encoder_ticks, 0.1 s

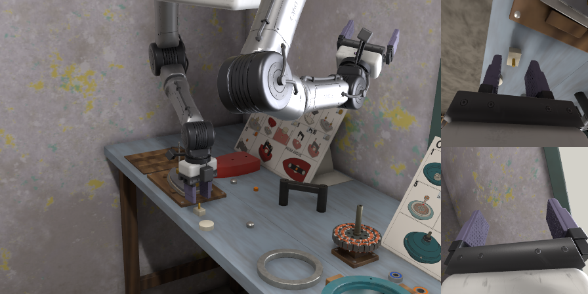R joints -51 16 4 134 9 46 15, 230 -275 514, 76 17 62, 30 -95 -12, 94. L joints 15 22 -116 94 4 -68 20, 10 80 56, 0 0 -100, 100 -4 0, 40. Torso joints 653. Base. Camera -880 -968 696, 64 69 -34, 74 -68 1
1469,2230,2099,3568,2149,2575,2213,94,2216,2297,728,3113,2099,1274,2275,40,653,0,0,2048

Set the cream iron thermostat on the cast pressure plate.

1469,2230,2099,3568,2149,2575,2213,94,2209,2287,731,3074,2098,1300,2273,40,653,0,0,2048
